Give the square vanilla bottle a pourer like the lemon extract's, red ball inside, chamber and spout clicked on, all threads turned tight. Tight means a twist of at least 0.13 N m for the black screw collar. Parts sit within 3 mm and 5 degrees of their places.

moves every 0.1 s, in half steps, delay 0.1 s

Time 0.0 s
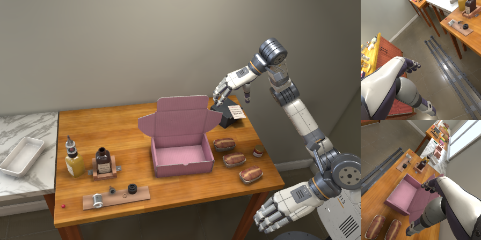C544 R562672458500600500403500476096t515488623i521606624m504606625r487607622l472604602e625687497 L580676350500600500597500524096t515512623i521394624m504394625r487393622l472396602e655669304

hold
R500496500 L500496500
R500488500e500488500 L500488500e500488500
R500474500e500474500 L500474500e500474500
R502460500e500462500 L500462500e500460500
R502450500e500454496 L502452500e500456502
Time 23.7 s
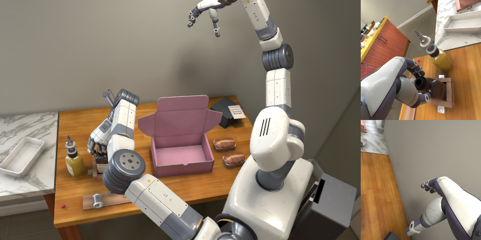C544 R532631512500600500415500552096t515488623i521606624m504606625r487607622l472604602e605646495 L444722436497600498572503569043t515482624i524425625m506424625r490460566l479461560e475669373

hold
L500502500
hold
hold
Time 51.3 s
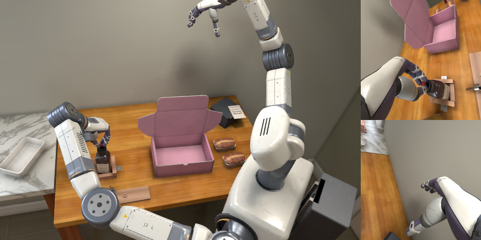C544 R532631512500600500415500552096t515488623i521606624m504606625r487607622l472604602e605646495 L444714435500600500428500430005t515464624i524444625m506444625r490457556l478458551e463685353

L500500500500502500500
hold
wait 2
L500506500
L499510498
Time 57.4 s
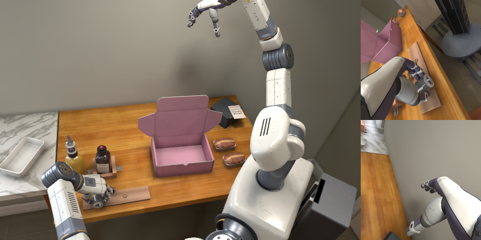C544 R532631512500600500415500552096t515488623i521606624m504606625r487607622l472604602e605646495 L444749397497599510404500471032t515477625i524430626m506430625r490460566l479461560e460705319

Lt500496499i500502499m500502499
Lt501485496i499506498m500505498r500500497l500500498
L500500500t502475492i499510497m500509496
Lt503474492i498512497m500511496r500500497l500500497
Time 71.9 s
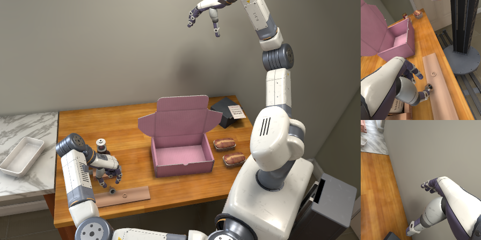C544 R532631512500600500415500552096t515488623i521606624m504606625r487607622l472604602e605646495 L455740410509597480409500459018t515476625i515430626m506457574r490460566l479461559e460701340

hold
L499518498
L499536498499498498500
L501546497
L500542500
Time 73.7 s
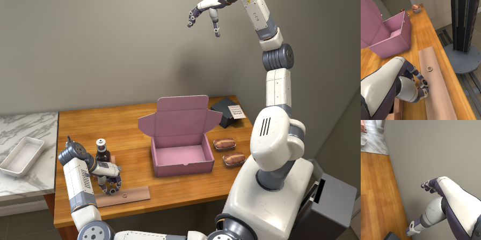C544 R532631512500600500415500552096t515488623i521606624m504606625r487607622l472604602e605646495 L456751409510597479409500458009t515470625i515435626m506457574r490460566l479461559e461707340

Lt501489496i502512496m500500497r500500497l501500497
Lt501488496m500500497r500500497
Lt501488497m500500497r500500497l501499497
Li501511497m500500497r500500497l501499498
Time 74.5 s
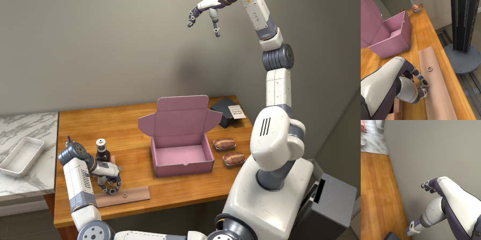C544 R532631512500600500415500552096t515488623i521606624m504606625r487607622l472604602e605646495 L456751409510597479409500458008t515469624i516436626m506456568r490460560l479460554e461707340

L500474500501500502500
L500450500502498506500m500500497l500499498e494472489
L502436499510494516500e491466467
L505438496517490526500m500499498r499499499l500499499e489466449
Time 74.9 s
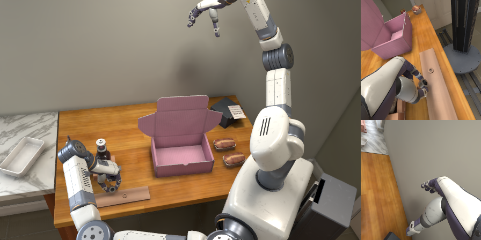C544 R532631512500600500415500552096t515488623i521606624m504606625r487607622l472604602e605646495 L455746409509598480409499458008t515469624i515436626m506456565r490459557l479459552e460705339

L507442495521488531500e492468435
L505444496522488533500
L506444498522486533500m500499499r500498499
L506446498522486533500
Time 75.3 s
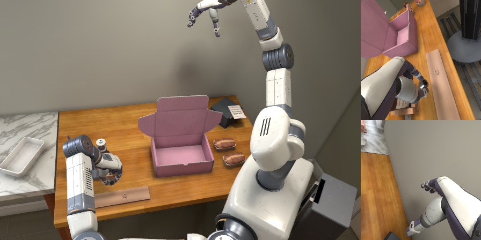C544 R532631512500600500415500552096t515488623i521606624m504606625r487607622l472604602e605646495 L456734409490599492414488450008t516469624i515436626m506455563r490458556l478458551e459698328

L506448498524488532500
L505450496522488533500
L505450496522488533500
L506448498523488534500
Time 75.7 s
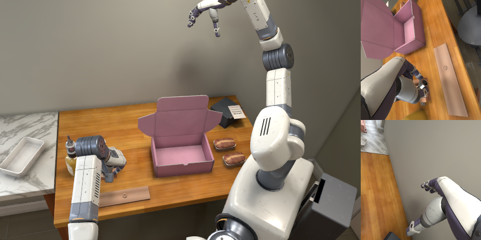C544 R532631512500600500415500552096t515488623i521606624m504606625r487607622l472604602e605646495 L456724409468595506423478440008t516469624i515436626m506455563r490457556l478458551e459694318

L506450498522488533500
L504450499522488533500
L503454501522486533500
L501458504523488534500
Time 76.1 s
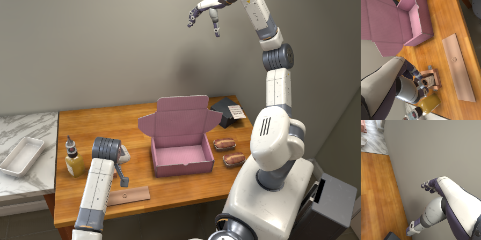C544 R532631512500600500415500552096t515488623i521606624m504606625r487607622l472604602e605646495 L456713409446583516435471430008t516469624i515436626m506455563r490457556l478458551e460690310

L501464508523488534500e505484483
L498472513522488533500
L496480518522488533500
L493490523522488533500
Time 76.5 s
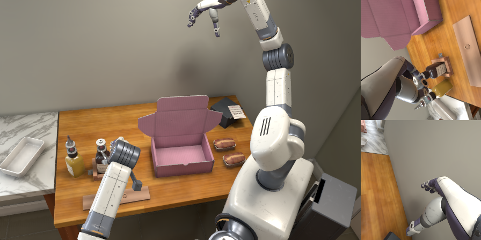C544 R532631512500600500415500552096t515488623i521606624m504606625r487607622l472604602e605646495 L455705411427565522449469420008t516469624i515437626m506455563r490457556l478458551e461687307

L491498529522488533500
L490502531523486534500
L488504532521486535500
L488504534523488534500
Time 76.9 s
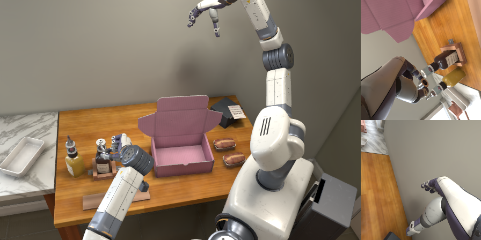C544 R532631512500600500415500552096t515488623i521606624m504606625r487607622l472604602e605646495 L453703416413543523463472411008t516469624i515437626m506455563r490457556l478458551e460690310

L488506534523488534500
L487506534523488534500
L487506534523486534500
L487504534523486534500
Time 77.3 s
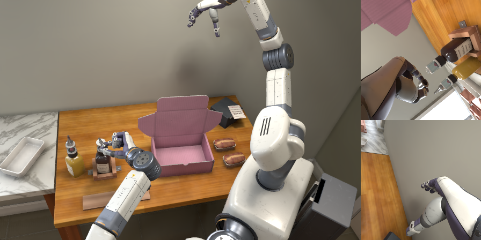C544 R532631512500600500415500552096t515488623i521606624m504606625r487607622l472604602e605646495 L450703423404519519477479405008t516469624i515437626m506455563r490457556l478458551e459698317

L487504534523488534500e503538545
L487504534521488535500
L486504532520488533500
L487506530519490529500
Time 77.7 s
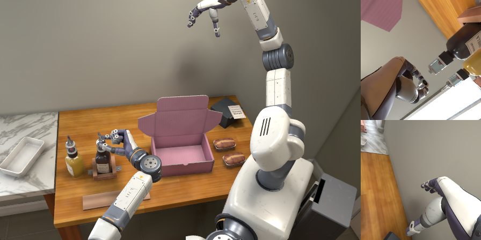C544 R532631512500600500415500552096t515488623i521606624m504606625r487607622l472604602e605646495 L447703429401494511489490401008t516469624i515437626m506455563r490457556l478458551e460706326

L490506527515492524500
L493512522512494521500
L494518513509496514500
L496526506505498507500
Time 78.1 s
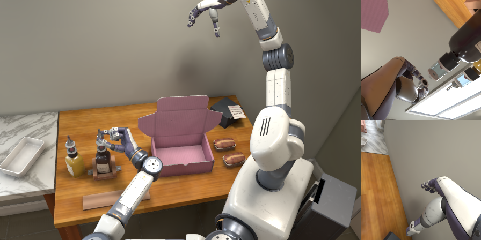C544 R532631512500600500415500552096t515488623i521606624m504606625r487607622l472604602e605646495 L445704435403475503497500400008t516469624i515437626m506455563r490457556l478458551e461713333

L499518503
L501508502501500502500
hold
hold
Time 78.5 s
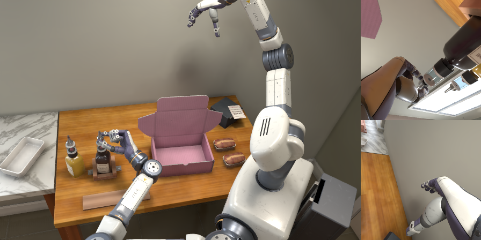C544 R532631512500600500415500552096t515488623i521606624m504606625r487607622l472604602e605646495 L445707436404472502498502400008t516469624i515437626m506455563r490457556l478458551e462716334

hold
L499500498497500497500
L499502496494500496500
L499504496495498498500
L499508498
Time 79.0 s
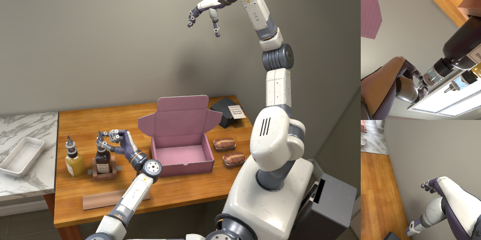C544 R532631512500600500415500552096t515488623i521606624m504606625r487607622l472604602e605646495 L445707435404473502497501400008t516469624i515437626m506455563r490457556l478458551e462715334

L500512500e500500500
L500514500e500500500
L500514500
L500510500
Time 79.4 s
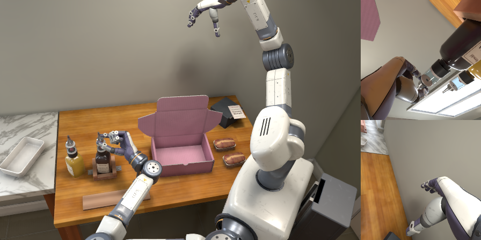C544 R532631512500600500415500552096t515488623i521606624m504606625r487607622l472604602e605646495 L445709435404473502498499400008t516469624i515436626m506455563r490457556l478458551e462715334

L500504500
hold
hold
Lt501495499i501506498
Lt501500500i500501500
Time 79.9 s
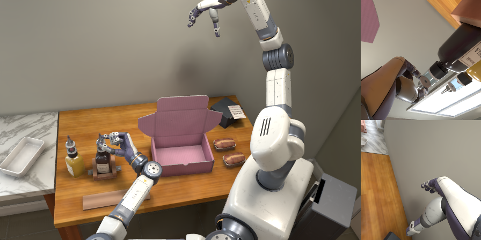C544 R532631512500600500415500552096t515488623i521606624m504606625r487607622l472604602e605646495 L445710435404473502498499400008t515469624i515436626m506455563r490457556l478458551e462716334

Lt500502500i500498500
Lt500504500i500496500
Lt500507500i500493500m500500502r500501502l500501501
Lm500503504r500503503l500500503
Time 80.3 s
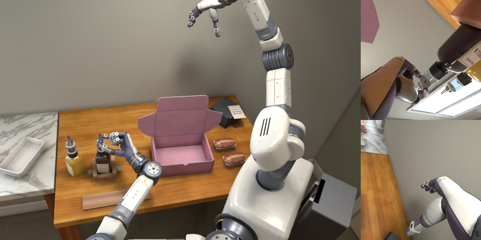C544 R532631512500600500415500552096t515488623i521606624m504606625r487607622l472604602e605646495 L445711435404474502498499400013t515472624i515433626m506455563r490457556l478458551e462716334

Li500497500m500502507r500501505l500501504
Lt500501500m500502508r500501503
L500498500501500496500m500500506r500499505l501502505
L501494502500498487500m500499504r500501505l501502503
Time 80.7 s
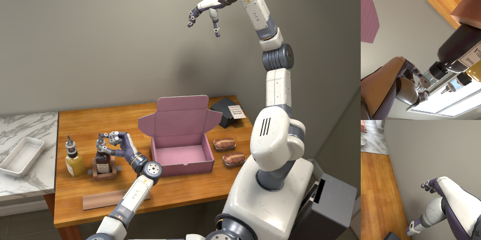C544 R532631512500600500415500552096t515488623i521606624m504606625r487607622l472604602e605646495 L445711435404474502498499400019t515477624i515429626m506457571r490459561l478459555e462716334

L503488501500496477500m500499502r500501505l501501503
L503484503500494468500m500499502r500500502
L503482503499492462500r500500501l500500501
L501484504501492460500l500500501
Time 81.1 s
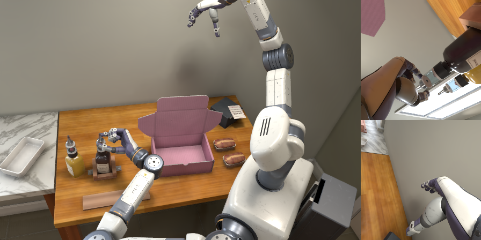C544 R532631512500600500415500552096t515488623i521606624m504606625r487607622l472604602e605646495 L445709435400490499501499400019t515477624i515429626m506456574r490459566l479461559e462715336

L501488502503492459500
L500488500503492459500e499484522
L500486500503492459500e499482522
L499486503503492459500e499484522
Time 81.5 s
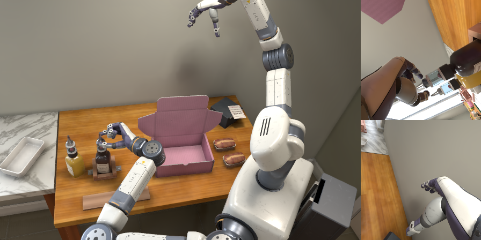C544 R532631512500600500415500552096t515488623i521606624m504606625r487607622l472604602e605646495 L445707435402519493507499400020t515477624i515429626m506456574r490460566l478461560e462713341

L497488503504492458500
L496490501505492460500
L496490501507492459500
L496494501507492459500
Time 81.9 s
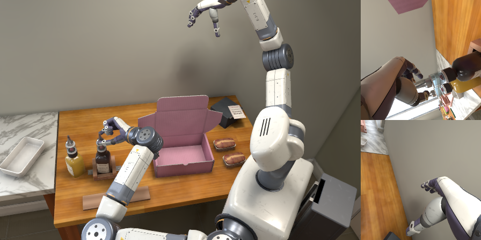C544 R532631512500600500415500552096t515488623i521606624m504606625r487607622l472604602e605646495 L445706436412546489512499401020t515477624i515429626m506456574r490460566l478461560e462710345

L496494499507492459500
L494494500507492459500
L494494500507492459500
L494494502507492459500
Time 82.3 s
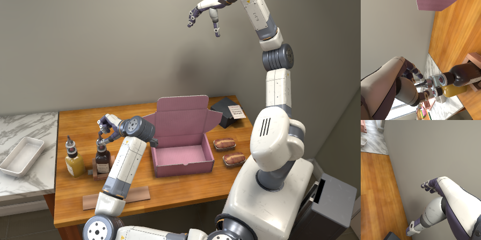C544 R532631512500600500415500552096t515488623i521606624m504606625r487607622l472604602e605646495 L445706436429569488517500401020t515477624i515429626m506456574r490460566l478461560e463710348

L494494500507492459500
L494494500507492459500
L493496498510492461500
L493498498511492460500
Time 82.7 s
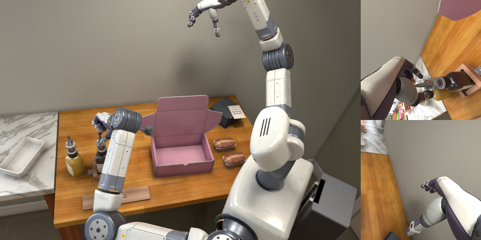C544 R532631512500600500415500552096t515488623i521606624m504606625r487607622l472604602e605646495 L445705436452587488523499403020t515477624i515429626m506456574r490460566l478461560e464709351

L493498498511492460500
L493496498511492460500
L493498498510492463500
L493500498510492467500
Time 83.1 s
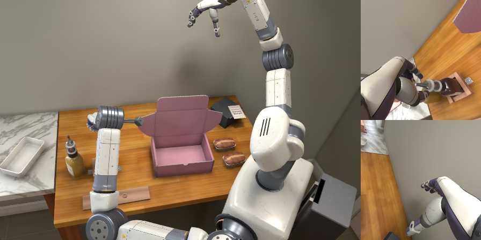C544 R532631512500600500415500552096t515488623i521606624m504606625r487607622l472604602e605646495 L444705436475597493527500404020t515477624i515429626m506456574r490460566l478461560e464710353

L493500498508494470500
L495500498508494474500
L496500499506496481500
hold
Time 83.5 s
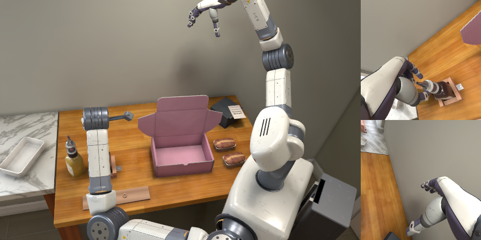C544 R532631512500600500415500552096t515488623i521606624m504606625r487607622l472604602e605646495 L444705435497600498532499405020t515477624i515429626m506456574r490460566l479461560e465711353

hold
hold
Lt500495500i500507499
hold
Li500506500
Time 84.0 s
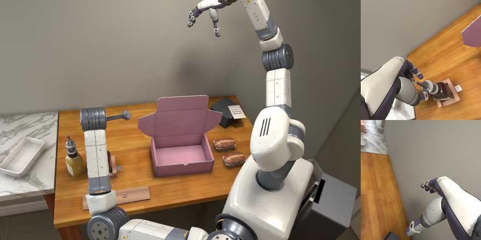C544 R532631512500600500415500552096t515488623i521606624m504606625r487607622l472604602e605646495 L444705436501600500532500405018t515476624i515430626m506456574r490460566l478461560e465711354

Lt500496500i500504500
Li500504500
Lt500496500i500505500
Lt500496500i500504500
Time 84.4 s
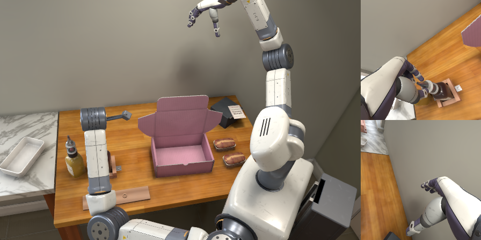C544 R532631512500600500415500552096t515488623i521606624m504606625r487607622l472604602e605646495 L444705436500600500532500405008t515470624i515438625m506456574r490460566l478461560e465711354

Lt500496500i501505500
Lt500496500i501505500
Lt500499500i500501500
Lt501495498i501505498m500500499r500500499l500500499
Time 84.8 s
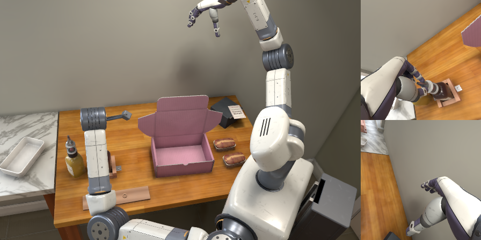C544 R532631512500600500415500552096t515488623i521606624m504606625r487607622l472604602e605646495 L444705436500600500532500405003t515467625i516442626m506456574r490460566l478461560e465711354

Lt501493498i501506498m500500497r500500497l500500498
L500504500t501492498i501507498l501500497
L500508500m500500497r500500497
L500514500m500500497r500499498l501499498
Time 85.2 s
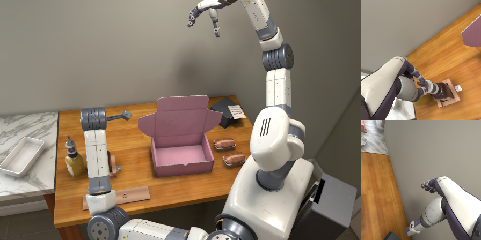C544 R532631512500600500415500552096t515488623i521606624m504606625r487607622l472604602e605646495 L444705436500600500532500405001t515465624i516443625m507456572r490460563l479461557e465711354

L499520498r500499498
L499528498m500500498l500499499
L497534499
L497538499
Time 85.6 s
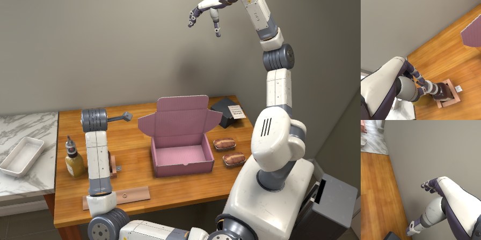C544 R533631512500600500415500552096t515488623i521606624m504606625r487607622l472604602e605646495 L444706435500600501532501405001t515465624i516442625m507456569r490459561l479460555e465712353

L496542499
L496544499
hold
L494544500
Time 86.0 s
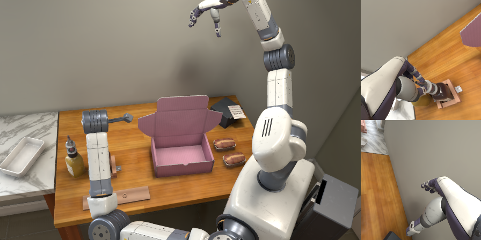C544 R533631512500600500415500552096t515488623i521606624m504606625r487607622l472604602e605646495 L445706435499600502532502405001t514464624i516441626m507456569r490459561l479460555e465713353

hold
hold
L494534500
L494526502
L494518502
